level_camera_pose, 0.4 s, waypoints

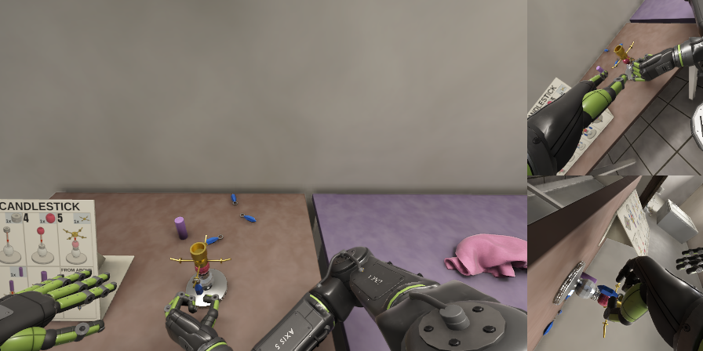R -147 535 305, 0 13 99, -100 0 0, 18, tips 17 24 106, 17 70 108, 6 43 74, -10 41 64, -22 39 59. L -301 417 150, 0 100 1, -32 1 -95, 47, tips 69 -88 87, 34 -144 96, 6 -155 100, -23 -148 93, -49 -123 83. Base. Camera 624, 0 58 82, 100 0 0
R463634326500513599400500500018t500500500i500500500m500500500r500500500l500500500 L425604288500600501468501405047t500500500i500500500m500500500r500500500l500500500 B500500500

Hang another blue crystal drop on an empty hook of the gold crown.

R466617326507524597400500507016t500501500i500500499r500500501 L425604287500600501468501405047i500498497m500498497l500500498
